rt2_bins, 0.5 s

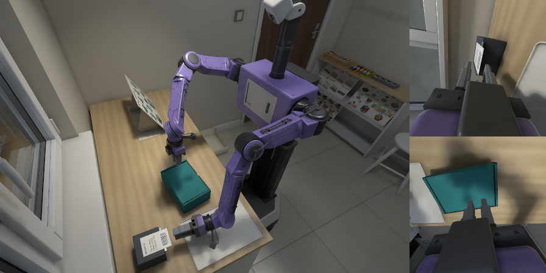R 548 -55 928, 1 0 -100, 5 -100 0, 18. L 694 219 827, 95 -27 -14, -13 3 -99, 30. Base. Camera 812 597 1746, -39 -61 -69, -85 52 2

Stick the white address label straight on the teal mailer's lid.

0 128 128 128 128 128 128 207 149 122 123 128 128 128 173 128 128 128
